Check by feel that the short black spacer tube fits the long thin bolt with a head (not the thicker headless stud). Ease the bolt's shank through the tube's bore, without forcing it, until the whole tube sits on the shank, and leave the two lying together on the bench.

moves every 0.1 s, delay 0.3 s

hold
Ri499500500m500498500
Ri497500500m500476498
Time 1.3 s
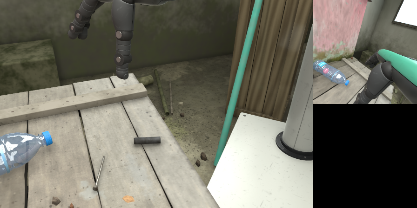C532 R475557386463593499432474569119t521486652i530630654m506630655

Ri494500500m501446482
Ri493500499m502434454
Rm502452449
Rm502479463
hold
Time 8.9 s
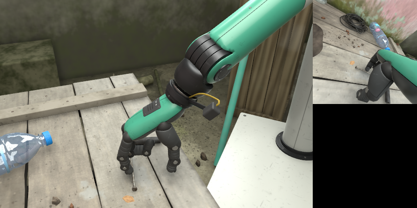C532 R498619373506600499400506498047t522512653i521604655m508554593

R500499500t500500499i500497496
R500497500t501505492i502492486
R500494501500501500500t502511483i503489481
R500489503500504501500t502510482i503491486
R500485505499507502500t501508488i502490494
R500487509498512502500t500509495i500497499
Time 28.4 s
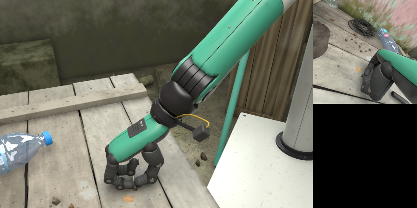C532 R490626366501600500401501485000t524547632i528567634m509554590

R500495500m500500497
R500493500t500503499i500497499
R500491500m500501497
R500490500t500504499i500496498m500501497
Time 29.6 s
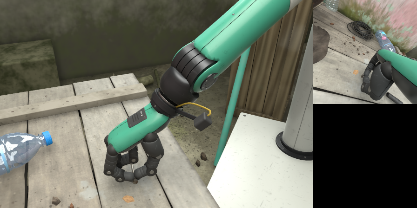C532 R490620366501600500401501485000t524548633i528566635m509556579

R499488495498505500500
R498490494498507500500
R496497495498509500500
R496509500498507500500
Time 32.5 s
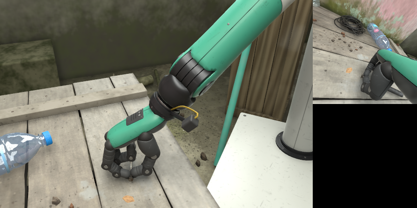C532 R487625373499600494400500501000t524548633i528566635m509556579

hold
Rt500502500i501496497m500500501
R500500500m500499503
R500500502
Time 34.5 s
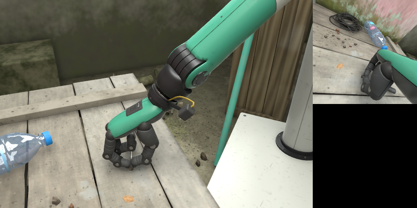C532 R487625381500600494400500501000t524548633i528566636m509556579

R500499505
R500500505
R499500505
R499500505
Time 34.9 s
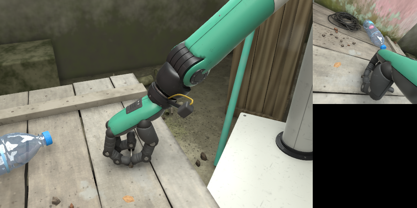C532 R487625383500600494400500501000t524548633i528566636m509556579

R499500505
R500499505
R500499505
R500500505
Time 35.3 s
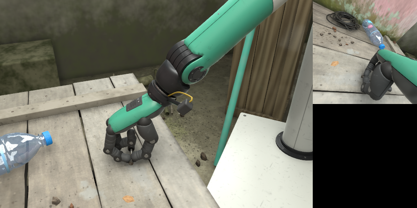C532 R487625385500600494400500501000t524548633i528566636m509556579

R500500505
R500500505
R500500505
R499500505
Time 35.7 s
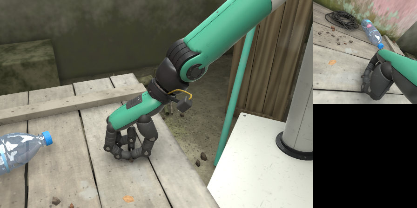C532 R486625388500600494400500501000t524548633i528566636m509556579

R500500505
hold
R500499501
hold
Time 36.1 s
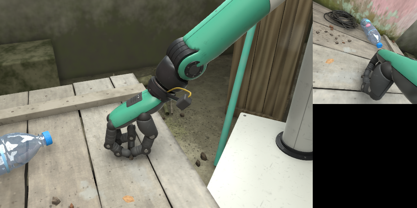C532 R486625390500600494400500501000t524548633i528566636m509556579

R500500500
hold
Rt500503499i501495496
Rt500501500i500498499
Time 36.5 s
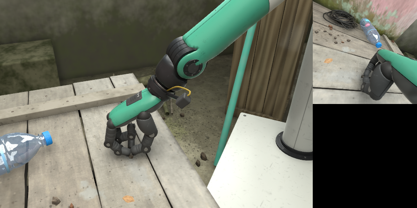C532 R486625390500600494400500501000t524548633i528566636m509556579

Rt500499500i500501500
Rt500498500
Rt500498500i500502500
Rt500496500i499505500m500500501
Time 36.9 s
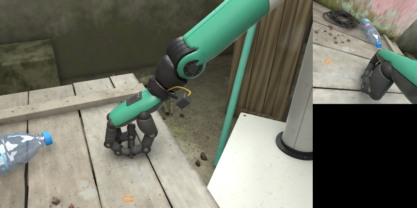C532 R486625390500600494400500501000t524547633i528567636m509556579

Rt500491500i499510500m500499507
Rt500486502i498514500
Rt500490500i498512500m500500507
Ri499507500m500500507
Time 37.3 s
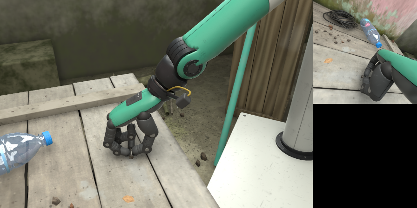C532 R486625390500600494400500501001t524543633i527572636m509555581

Rm500500507
hold
hold
R500500502
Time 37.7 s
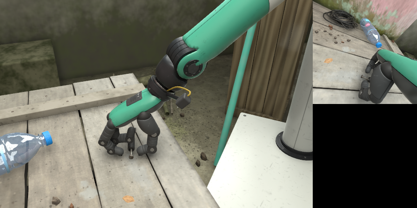C532 R486625390500600494400500501016t524533633i525584636m509555591

R500500505500499500500
R500501510
R499501515
R499501517499499501500
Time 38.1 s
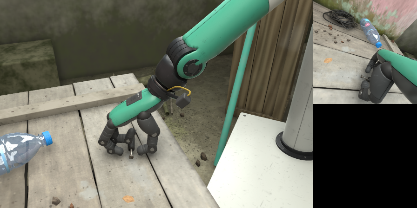C532 R486625391500600494400500501016t524533633i525584636m509555593

R499501517
R499501512
R499500506
R500500503
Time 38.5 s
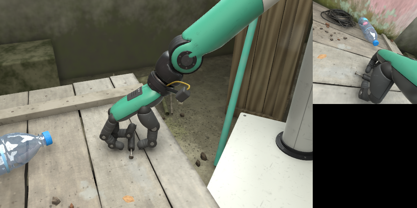C532 R486626398500600493400500499016t524533633i525584636m509555593

hold
hold
Rt500503500i500497500
Rt500505500i501495500
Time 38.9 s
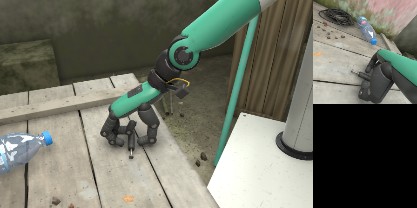C532 R486626400500600493400500499016t524533633i525584636m509555593

Ri501495500
Ri501495500
Ri500495500
Rt500501500i500495500
Rt500502500i500495500
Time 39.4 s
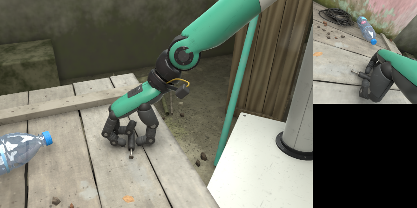C532 R486626400500600493400500499009t524537633i526579636m509555593

Rt500503500i501494500
Rt500499499i500499499
Rt501503498i501497498m500500499
Rt501506497i501495496m500499496
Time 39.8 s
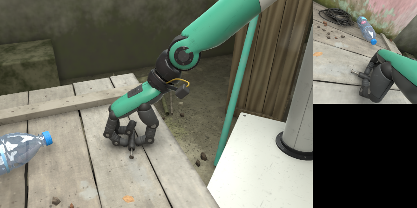C532 R486626400500600493400500499004t524539634i527573636m509555593

Rt501508497i501493496
Rm500500496
Rt501508497i501493497m500500496
Rm500500496
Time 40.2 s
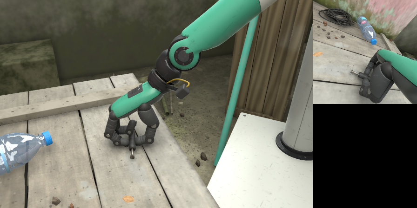C532 R486626400500600493400500499003t524540632i527572634m509554589

Rm500500496
Rm500500496
R500498500
R500496500m500500496
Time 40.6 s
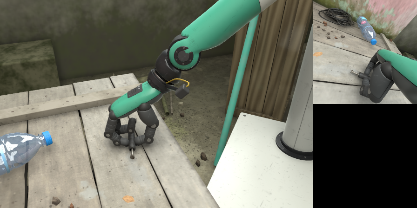C532 R486626400500600493400500499002t524540632i527571635m509554585

R500495500
R500495500i502492497m500501498
R500496500
hold
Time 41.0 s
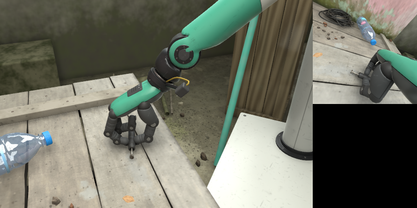C532 R486625400500600493400500499002t524541632i527572635m509554580

hold
hold
R499499499
R499499496
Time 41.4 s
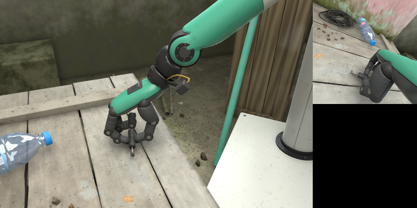C532 R486624400500600493400500499002t524541632i528571636m509555579

R496499490
R494498483
R492498477
R492499473500500499500
R490500472
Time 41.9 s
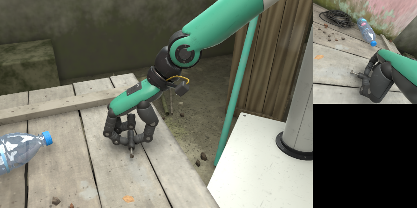C532 R485624398500600493400500499002t524541632i528571636m509555579

R490501472500501500500
R492504477
R494506482
R496505489
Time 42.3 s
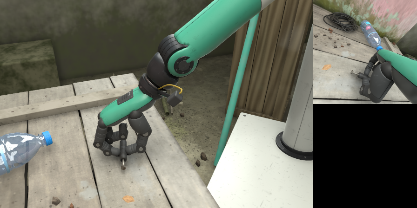C532 R481623385500600493400500500002t524541632i528571636m509555579

R498504495
hold
hold
hold
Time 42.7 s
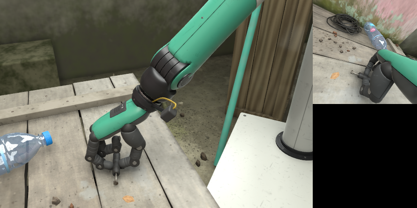C532 R478625379500600493400500500002t524541632i528571636m509555579

R500500500
hold
hold
hold
Rt502507499m500501499
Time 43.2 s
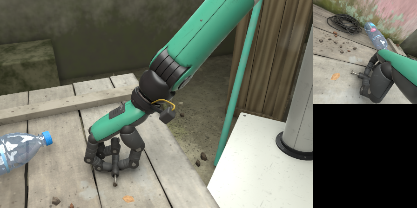C532 R478626378500600493400500500002t524540632i528571635m509555579

Rt501503500i500497499
Rt500499500i500501500m500499500
Rm500499501
Rt500498500i500502500
Rt500498500i500502500
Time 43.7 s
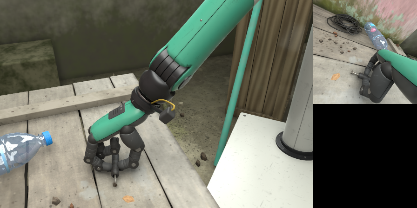C532 R478626378500600493400500500003t524540633i528571636m509556579

Rt500495500i499505500
Rt500491502i498510500m500499506
Rt500494501m500500507
Rt500499501m500500507
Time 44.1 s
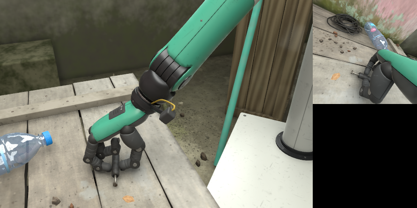C532 R478626378500600493400500500006t524538632i528574636m509555579

Rt500503500m500500507
R500498501m500500506
R500496501t500499500i499502500
R501489501t501492501i499507500m500500502
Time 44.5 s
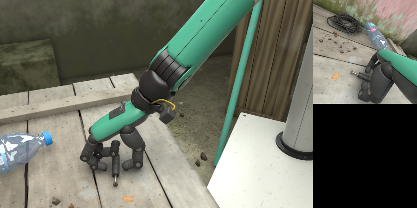C532 R478626378500600493400500500016t524532634i526583636m509554588

R501479501
R504470500500500502500t500495499
R505465500499500505500
R507465501499500508500
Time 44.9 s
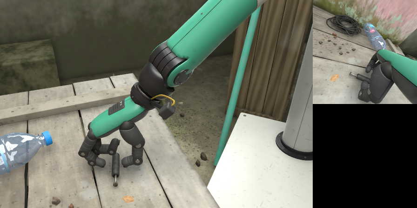C532 R478620379500600493400500500024t524527634i525589636m509554592

R509468503499501510500
R512473503499501512500
R513478503499501514500
R512483503500500513500
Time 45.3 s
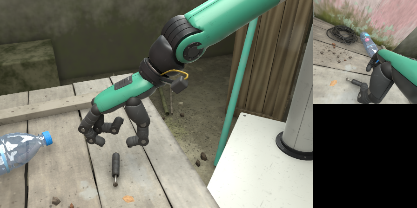C532 R481605379490599492401490501025t524526633i525590636m509554592

R510487502500500511500
R506492501499500508500
R504497500499500505500
hold
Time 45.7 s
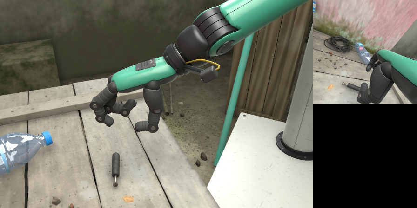C532 R485597380472596492404472502025t524526633i525590636m509554592

hold
hold
hold
hold
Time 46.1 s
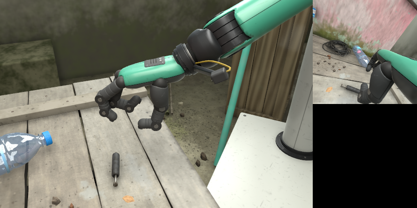C532 R486596380467594491405467502025t524526633i525590636m509554592

hold
hold
hold
hold
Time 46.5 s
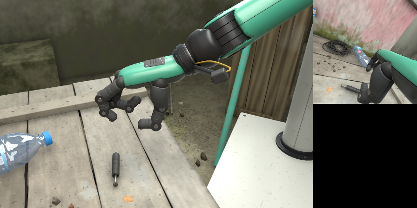C532 R486596380467594491405467502025t524526633i525590636m509554592

hold
hold
hold
hold
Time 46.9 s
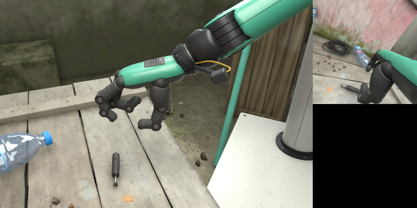C532 R486596380467594491405467502025t524526633i525590636m509554592

done
